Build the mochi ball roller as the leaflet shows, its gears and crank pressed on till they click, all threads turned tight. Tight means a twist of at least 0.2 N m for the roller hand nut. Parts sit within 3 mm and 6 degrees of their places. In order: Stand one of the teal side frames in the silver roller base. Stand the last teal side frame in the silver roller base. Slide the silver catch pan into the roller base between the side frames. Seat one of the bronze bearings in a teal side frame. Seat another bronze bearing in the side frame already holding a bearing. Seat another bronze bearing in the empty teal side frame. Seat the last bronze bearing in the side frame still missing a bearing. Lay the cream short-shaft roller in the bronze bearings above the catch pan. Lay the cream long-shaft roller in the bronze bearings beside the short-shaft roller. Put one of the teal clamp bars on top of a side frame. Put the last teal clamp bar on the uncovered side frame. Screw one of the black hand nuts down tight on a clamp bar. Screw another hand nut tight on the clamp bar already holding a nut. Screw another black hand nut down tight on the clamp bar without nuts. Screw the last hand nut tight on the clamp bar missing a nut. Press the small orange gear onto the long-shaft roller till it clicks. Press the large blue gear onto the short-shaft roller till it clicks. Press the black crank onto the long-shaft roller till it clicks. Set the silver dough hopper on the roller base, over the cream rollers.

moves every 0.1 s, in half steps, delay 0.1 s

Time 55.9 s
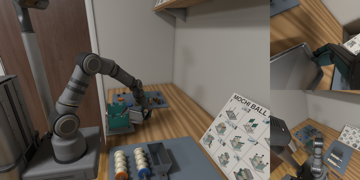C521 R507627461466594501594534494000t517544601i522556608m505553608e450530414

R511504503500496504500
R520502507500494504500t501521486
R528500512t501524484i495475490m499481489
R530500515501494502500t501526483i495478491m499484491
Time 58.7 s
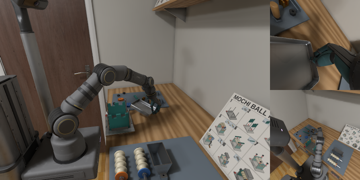C521 R525628476466594495593534511000t519542601i520553607m505543605e464546423

R537504476505512493500
R538506474505512493500t496526482m500495497
R541506474505512493500
R539508475505512493500
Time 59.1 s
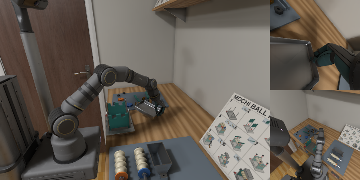C521 R532630472471596499595529505000t519542601i520553607m505543605e465547422

R537510476505510493500
R531512478503510494500
R525514483503508494500t495526481i496476490m500496498
R516514488
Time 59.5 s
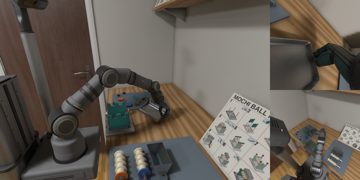C521 R538632469475597503597525499000t519542601i520553607m505544605e467548421

R509512492
R504506495t495527481i494478491m500493497
Ri494480492m500488495
Rm499486493
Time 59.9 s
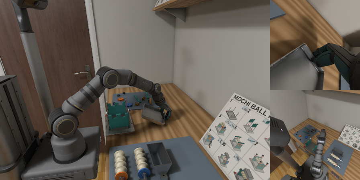C521 R539634468476597504597524499000t515542601i523550607m506550608e467549422

hold
hold
R502500499502494499500t500524483i491485494m498486493
R503500498500488500500t500522486i491486495m499487494
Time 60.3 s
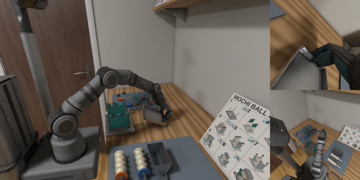C521 R539634468476597503597524499000t513541601i526548606m506550608e467549422

R505500497500480500500t501521488i492486495
R505502497501472502500t501519489i494486495m500488495
R504500500501468502500t502519489i496487495m499489495
R506500499498466501500t503519489
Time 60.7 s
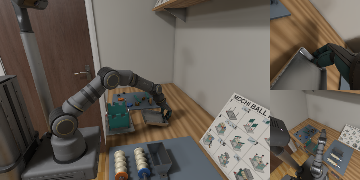C521 R540635468476597499596524514000t512540602i522549607m507551608e469549419

R507500500498464501500t503519490i496489496
R506500499500462500500i497489496
R506500499500462500500t504519490m499490496
R506500499500464500500
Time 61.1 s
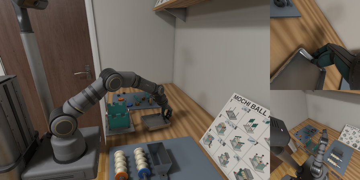C521 R541635468477597493590524536000t512538603i521549607m506550608e472551415

R506500499498464501500
R506500499499464503500
R506500499499464503500
R506500499498464501500t504520489
